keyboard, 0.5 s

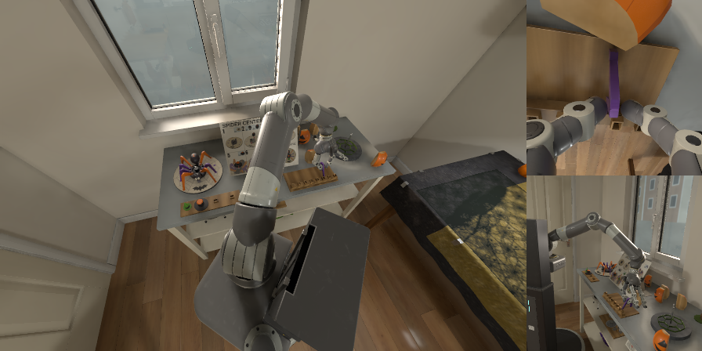R 340 761 644, 16 96 -21, 92 -7 38, 13, tips 0 -19 176, 30 125 157, 0 17 178, -30 125 157. Base. Head -63 53. Camera 829, 0 80 60, 100 0 0

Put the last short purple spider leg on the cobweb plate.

> f1 x13 thumb 0 6 0 middle 0 -6 0
